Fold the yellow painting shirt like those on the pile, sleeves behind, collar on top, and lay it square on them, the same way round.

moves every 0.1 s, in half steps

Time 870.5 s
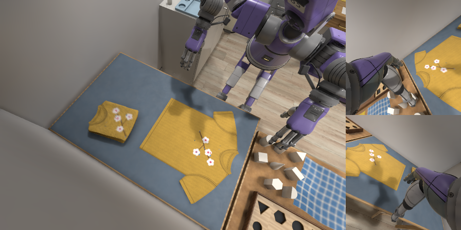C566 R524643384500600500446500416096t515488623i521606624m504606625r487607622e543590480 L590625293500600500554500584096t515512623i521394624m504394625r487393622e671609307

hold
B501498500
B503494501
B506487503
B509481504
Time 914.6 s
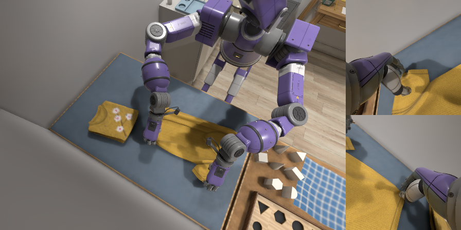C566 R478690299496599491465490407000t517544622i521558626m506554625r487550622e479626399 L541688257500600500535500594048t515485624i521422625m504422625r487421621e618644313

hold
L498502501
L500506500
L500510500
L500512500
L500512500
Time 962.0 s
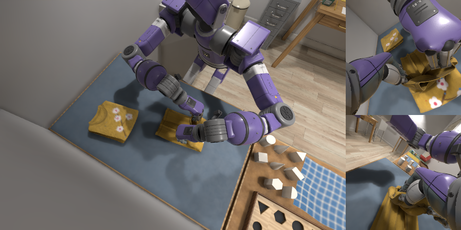C566 R527671325517598493590482459000t514536623i522548625m504546625r488547622e452649390 L516671298515599496594485470000t515458625i522447626m502452624r487453622e599637308

R497500500 L497500500
hold
hold
hold
hold
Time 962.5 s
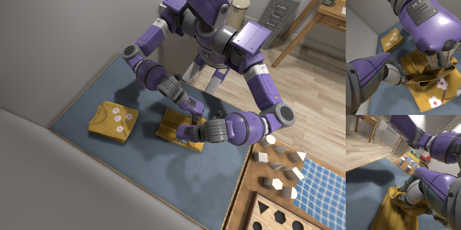C566 R528671325517598493590482460000t514536623i522548625m504546625r488547622e453649390 L516671297515599496594485470000t515458625i522447626m502452624r487453622e599638308

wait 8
R498502501 L497500500
R494502502499500498500 L494502502499500498500
R487504506 L486506505499500496500
R481508509499500496500 L480508507498500494500
R478510511498500494500 L475510508496498493500
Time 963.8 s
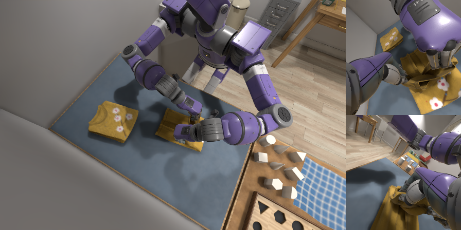C566 R525672326518598492589480460000t514536623i522548625m504546625r488547622e451650393 L514672298517598495594482470000t515458625i522447626m502452624r487453622e596638307

R475512511496500493500 L473510508495498491500
R475512511496500493500 L471512509496498490500
R475514511496500493500 L470514511496498490500
R475514511495500491500 L471514509496498490500
R474516512496500490500 L471514509495498488500
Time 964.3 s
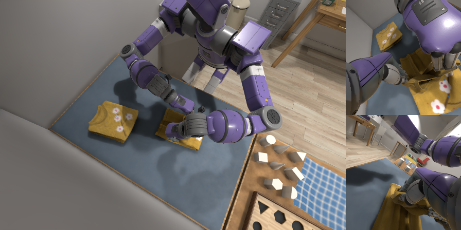C566 R519675329525596488588472461000t514536623i522548625m504546625r488547622e447657401 L507675300526596492592472473000t515458625i522447626m502452624r487453622e586639306

R474516512496500490500 L471516509495498488500
R476516513495500488500 L473516508495498488500
R478518511495502488500 L473516508495498486500
R475520511495502488500 L474518510495496486500
R475520511495502488500 L473520508495496486500
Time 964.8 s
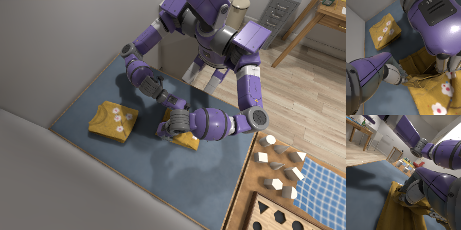C566 R513679331534593485584463461000t514536623i522548625m504546625r488547622e444664410 L500679302537592490589461476000t515458625i522447626m502452624r487453622e573639305

R477520510495502488500 L475520508497498487500
R478522511494502490500 L475520508496498490500
R479522510495502491500 L477522507496498490500
R481520509496502493500 L481520506498498491500
R485518508498502494500 L484520506498498494500
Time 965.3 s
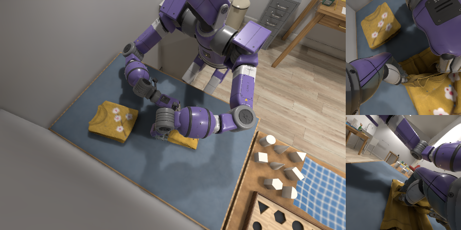C566 R508684334542588479580453462000t514536623i522548625m504546625r488547622e444671419 L494684304548587488585451479000t515457625i522447626m502451624r487453622e563640307

R491514505499502496500e498506515 L488514505497498497500
R494508502 L494508502
hold
R500502500
hold
L500500500502500499500
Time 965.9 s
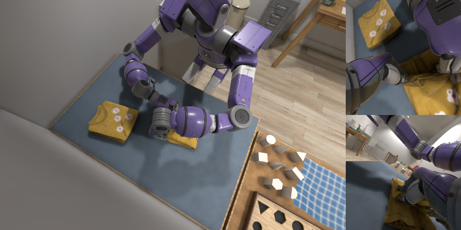C566 R506687335544587478578450461000t514536623i522548625m504546625r488547622e444672421 L492687305550586488584449481000t514457625i522447626m502451624r487453622e561641307

hold
hold
R498500501499500498500 L497500500
R495502504 L493502501
R491504505499500498500 L489502502499500498500
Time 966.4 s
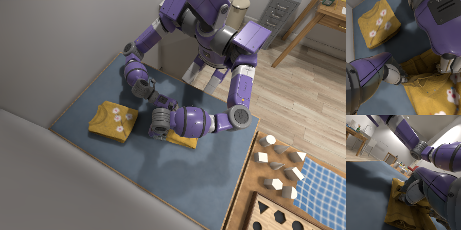C566 R505687335545586478577450462000t514536623i522548625m504546625r488547622e444672421 L492687305550586488583449480000t514457625i522447626m502451624r487453622e560641308

R487504506 L486502505e484492503
R484504506499500498500 L483502505
R485502508499500496500 L483504505
R485502508 L484504503499500498500
R487504506499500498500 L486504505
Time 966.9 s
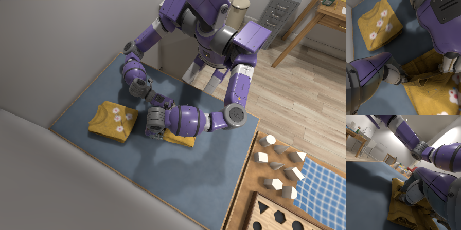C566 R502688337547585477576448462000t514536623i522548625m504546625r488547622e443673424 L487688306551585488583447481000t514457625i522447626m502451624r487453622e555640309

R490504506499500498500 L488502505
R493502504 L493502501
hold
hold
hold
Rt506538480i496477487m502491494r500502500 L498500501t506460476i496527486m503508495r500498500
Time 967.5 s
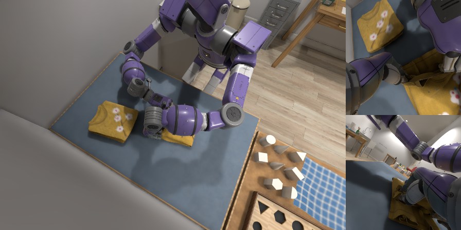C566 R500688337548585476576447462000t514536623i522548625m503546625r488547622e443674426 L486688307551585488583447481000t514457625i522447626m502451624r487453622e553640309

R498498501501500502500t503519492i498495496m501505498r499512501 L498498501501500502500t503483491i499507497m502497499r499488501
R497498500502500506500t501494500i500516500m500516501r499521500 L498498501501500504500t501512499i499487500m501485501r499479501
R497498500504500507500t501484501i500522500m501521501r500519500 L498496501502500506500t500522500i499482500m500480501r499478500
R498496501504498507500t501480502i500522499m501519500r501510499 L498496501502500506500t500526500i498478499m501480501r501486499
R497496503504498507500t500487501i499513500m501513500r501508499 L496496501502500506500t500516500i499489498m501489500r501493499
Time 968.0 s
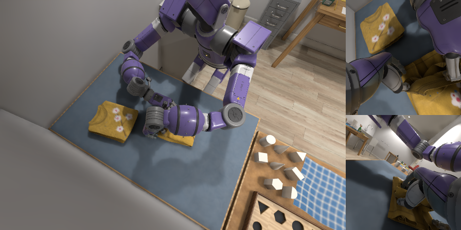C566 R499688338544587479578451462029t515525624i521570625m504567625r487568622e442672425 L485688307548587489585451480029t515474624i521429627m504431625r486430622e554640309

R496496501504500507500t500496500i500503500m500506500 L496498501501500507500t500505500i500498499m500497500
R496498501504500507500r500504500 L498498501501500507500
R498496501504500507500 L498498501502500506500
R498496501504500507500 L497496503502500506500t500499500
R496498501504500507500 L497496500501500504500
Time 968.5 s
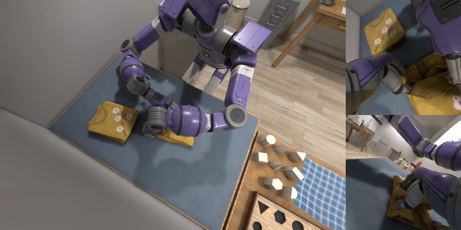C566 R498687338538591482582458460037t515520624i521573625m504573625r488573622e441668423 L484687308543590490587456479037t515479624i521427625m504428625r487427622e556641308

R496498501502500506500t500503500i500499500m500499500r500495500 L497496500501500504500
R497496500502500506500t501508500i499497500m500498500 L498498501501500504500
Rt501512498i499494499m500497499 L498498501501500504500
R500500500501500502500t500498500i500501500m500501500r500503500
L500500500
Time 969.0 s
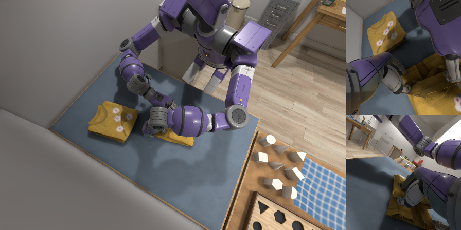C566 R498687338534593483583462459026t516529623i521569625m504571624r488569622e440667422 L483686308540591491589459479037t515479624i521427625m504428625r487427622e558641308

hold
hold
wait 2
R497498503 L497498500
R494496502501500504500 L493496501500500503500
R488492505504500507500 L486492505501500507500
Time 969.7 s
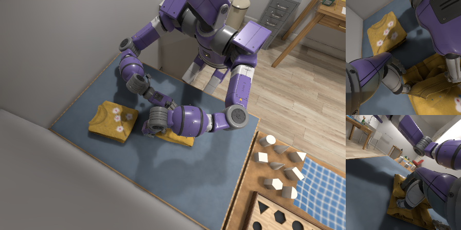C566 R497686339533593484584464459036t515522624i521572625m504573625r488573622e440666422 L483686308539592491589460479037t515479624i521427625m504428625r487427622e557641308

R484486506505500509500 L484488506502500511500
R482478507506500513500 L484482506503502516500
R484472506509500516500 L487476506504502520500
R489468502509500519500e487454479 L491470505506502522500
R493468501510498521500 L495466504507504523500
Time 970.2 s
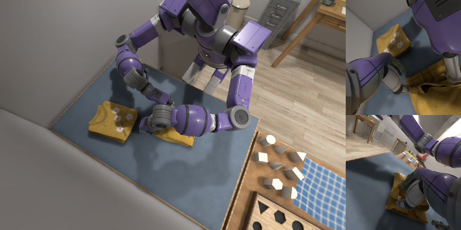C566 R493681340522597489587475457036t515522624i521572625m504573625r488573622e437658419 L478682309526596493593473477037t515479624i521427625m504428625r487427622e561642308

R497466500510498518500 L500466503506504522500
R502464499509498516500 L503464500506504522500
R507466496509496516500 L509466498506506519500
R512468492508496515500 L516468497506506516500
R513474491505498512500 L519476497506504513500e536496495
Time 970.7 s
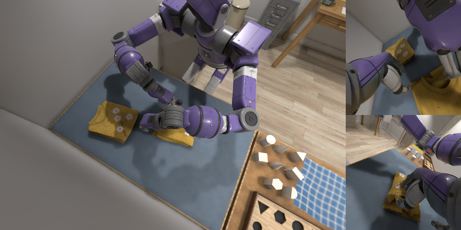C566 R493672340505600498591495459036t515522624i521572625m504573625r488573622e437647411 L479672310506600498596493471037t515479624i521427625m504428625r487427622e569642306

R513478494504500510500 L517478498505502512500
R510486496502500506500 L513486497
R507492496 L509492498501502504500
hold
R502498499 L502500499500500500500
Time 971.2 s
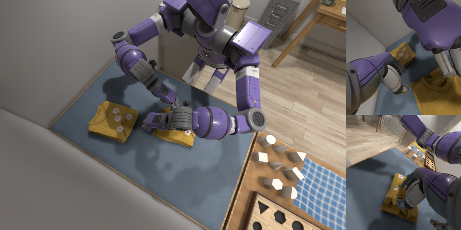C566 R495668339500600500591500459036t515522624i521572625m504573625r488573622e438644407 L482668309499600500595501470037t515479624i521427625m504428625r487427622e574642306

L500500500
hold
L500500500
R502500499500498500500 L504500499 B500500498
R506500495 L509500495500498500500 B500500495
R512500492500496500500 L515500490500496500500 B500500492
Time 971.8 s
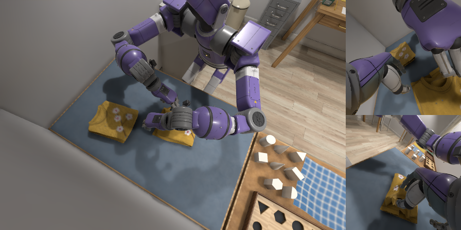C566 R495668339500600500591500459036t515522624i521572625m504573625r488573622e439644407 L482668309500600500595500470037t515479624i521427625m504428625r487427622e574642306

R515500490500496500500 L519500486500494500500 B500500489
R518500487500494500500 L524500485500494500500 B499500486
R521500484500492500500 L528500483500494500500 B499500483
R525500483500492500500 L534500481500494500500 B499500481
R527500482500492500500 L536500477500492500500 B500500479
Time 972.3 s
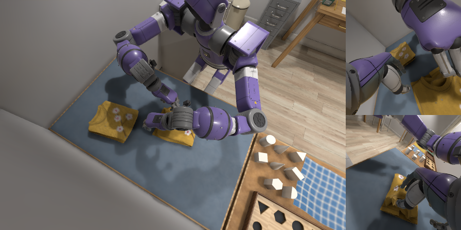C566 R495668339500600500591500459036t515522624i521572625m504573625r488573622e441643408 L482668309500600499595500470037t515479624i521427625m504428625r487427622e575642305

R528500481500492500500 L536500477502490499500 B500499478
R528500481500492500500 L537500476502490499500 B500499477
R528500481500492500500e518490471 L538502477500492500500 B499500478
R528500481500492500500 L538500477500492500500 B499500479
R528500481498492501500 L537500476500492500500 B499500479
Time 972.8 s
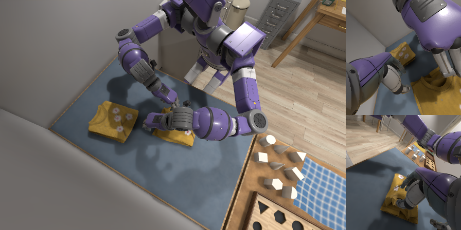C566 R495668339500600500591500459036t515522624i521572625m504573625r488573622e444642410 L482668309500600500595500470037t515479624i521427625m504428625r487427622e575641304

R524500482498492501500 L531500478500492500500 B499500479
R521500484500492500500 L527500482500492500500 B500500482
R521500487500494500500 L527500485500494500500 B500500485
R516500488500496500500 L522500486500496500500 B500500488
R513500491500496500500 L515500490500496500500 B500500490
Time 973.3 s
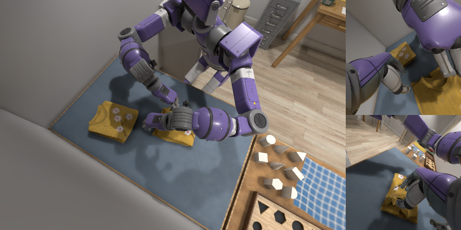C566 R495668339500600500591500459036t515522624i521572625m504573625r488573622e447641411 L482668309500600500595500470037t515479624i521427625m504428625r487427622e575641303

R508500493 L510500494 B500500493
hold
hold
R500502500t500498500i500502500m500502500r500502500 L501502502t500501500i500499500m500498500r500498500
R500506500499500498500t500495500i500505500m500505500r500505500 L503506500t500505500i500496500m500495500r500495500
R501514502499502496500 L506512500499502498500
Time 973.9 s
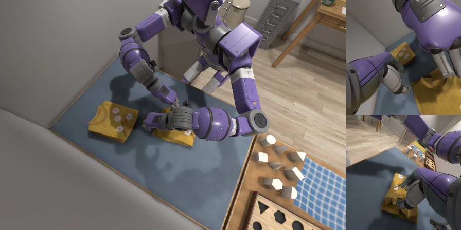C566 R495669338500600500591500459040t515520624i521575625m504575625r488575622e447642411 L482669309500600500595500470040t515480624i521426626m504425625r487425622e575641303

R503518503499502496500 L507518502500502497500i500497500
R501526504498502494500 L508526503499502496500t500501500
R501532504498502494500 L508532503499502496500
R501536504496502495500 L508536503499502496500
R503538503496502495500 L507538502499502496500
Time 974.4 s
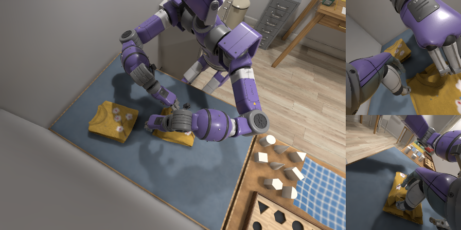C566 R495676339505600497590495457045t515517624i521577625m504578625r488577622e447648415 L484676310503600499595497468046t515484624i521423626m504423625r487422622e577642303

R501542504498502494500 L506542500
R500544503498502494500 L503542500500500497500
R500540500 L501540502499500496500
R500534500499500498500 L500534500
R500528500 L500528500
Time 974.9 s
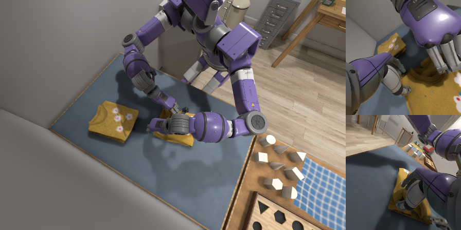C566 R496687340509600496589490456045t515517624i521577625m504578625r488577622e447656418 L485687310506600498594493467046t515484624i521423626m504423625r487422622e577646304

R500524500 L500522500
R500516500 L500516500
R500510500 L500510500
hold
hold
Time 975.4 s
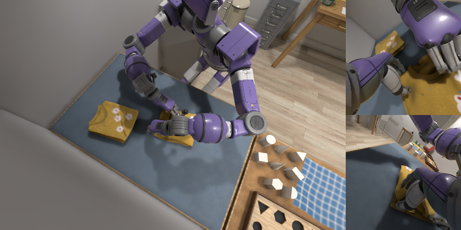C566 R496690340509600495589490456045t515517624i521577625m504578625r488577622e448658419 L485690310506600498594493467046t515484624i521423626m504423625r487422622e577647304

L500500500
hold
L500502500
R500504500 L500504500
R500508500 L500506500
R500508500 L500508500
R500508500 L500510500
